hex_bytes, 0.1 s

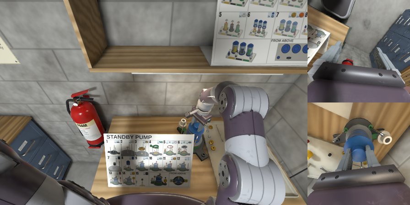R 242 625 458, -1 100 1, -52 -1 85, 39. L -384 589 117, 1 100 0, -96 1 -28, 94. Base. Camera 804, 0 69 72, 100 0 0

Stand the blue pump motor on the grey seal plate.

8057FD817800800800FFD800800800800800800000800800800
